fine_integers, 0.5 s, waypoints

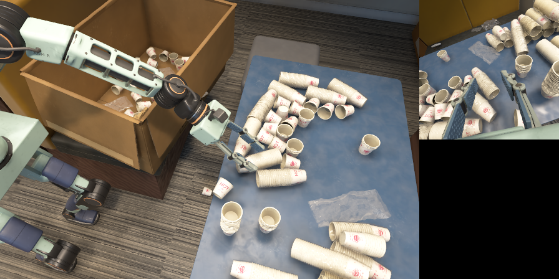R 793 170 917, 81 -8 -59, -12 -99 -3, 57. Camera 793 -278 1603, -15 56 -82, 97 26 0
79253,17011,91670,27715,-1862,14157,5651

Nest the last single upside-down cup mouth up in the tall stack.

82002,35109,88289,27716,2421,16832,5652
